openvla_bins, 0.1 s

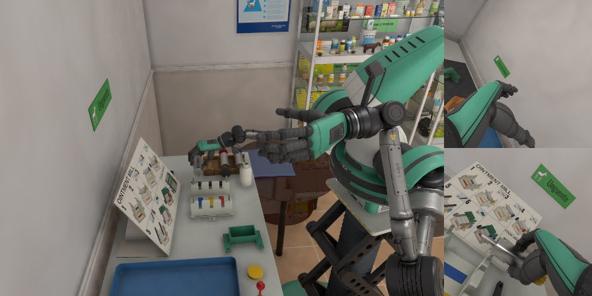R -107 69 1456, -44 78 43, -89 -32 -33, 33, tips 15 22 124, 23 70 125, 7 70 125, -10 42 56, -22 42 51. L 99 -45 655, -89 -12 43, 43 -52 74, 96, tips 15 12 123, 21 -106 124, 4 -106 125, -13 -107 122, -28 -104 102. Base. Camera 986, -2 -84 -53

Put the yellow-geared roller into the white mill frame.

137 137 117 126 126 135 49 128 128 128 128 128 128 128 128 128 128 128 128 128 128 128 128 128 128 128 128 128 255 128 128 128 128 128 128 128 128 128 128 128 128 128 128 128 128 128 128
